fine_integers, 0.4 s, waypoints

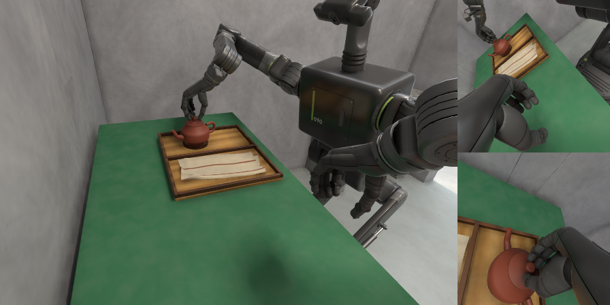R 455 -284 118, 0 0 -100, 81 -59 0, 18, tips 15 30 125, 21 66 126, 4 61 125, -12 58 122, -28 61 109. L 426 296 174, 0 0 -100, 18 98 0, 40, tips 15 -19 125, 21 -74 125, 4 -74 125, -13 -74 122, -28 -77 109. Base. Camera 788 481 466, -46 -73 -51, -86 51 4
45452,-28405,11768,-27979,-14257,-20,1824,1485,3022,12462,2086,6572,12586,383,6121,12505,-1222,5822,12155,-2811,6102,10916,42582,29570,17397,2868,31284,-28,4012,1481,-1914,12457,2106,-7406,12523,392,-7446,12508,-1269,-7432,12183,-2754,-7718,10914,0,0,0

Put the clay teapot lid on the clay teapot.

45197,-28835,14768,-28123,-14059,39,6607,1482,427,12466,2089,9067,12582,381,8890,12551,-1224,8903,12162,-2720,9113,10854,42651,29584,17449,2875,31301,-85,4067,1465,-1909,12454,2103,-7411,12520,395,-7479,12494,-1273,-7449,12187,-2731,-7718,10873,33,-56,4
